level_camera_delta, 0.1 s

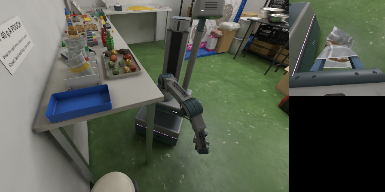R 474 991 603, 33 57 75, 92 -1 -40, 63. Base. Camera 1236, 0 66 75, 100 0 0

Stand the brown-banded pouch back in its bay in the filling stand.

R499478500500500500501 B500500500
